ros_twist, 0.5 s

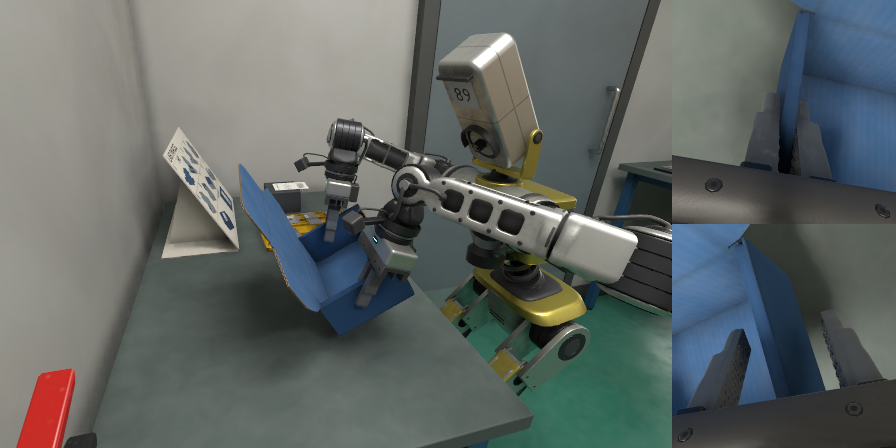R 441 -30 931, 17 4 -98, -28 -96 -9, 55. L 450 195 911, 33 -10 -94, -6 -99 9, 8. Base. Camera 661 690 1269, -29 -87 -39, -95 30 3

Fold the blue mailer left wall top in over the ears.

right_twist: {linear: {x: 0.031, y: 0.019, z: -0.073}, angular: {x: -0.16, y: -0.22, z: 0.36}}
right_gripper: {position: 0.050}
left_twist: {linear: {x: 0.012, y: 0.021, z: -0.043}, angular: {x: 0.06, y: -0.61, z: 0.10}}
left_gripper: {position: 0.005}
cmd_vel: {linear: {x: 0.000, y: 0.000}, angular: {z: 0.000}}
